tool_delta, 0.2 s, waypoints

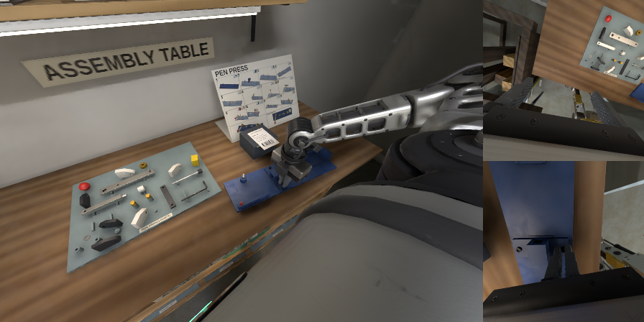R 144 457 316, 0 100 0, 61 0 -79, 8. L -530 95 9, 0 100 0, 79 0 62, 110. Base. Head -38 48. Camera 1346, 0 74 67, 100 0 0

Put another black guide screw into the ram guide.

R500499503500500553493 L501500500 B500500500
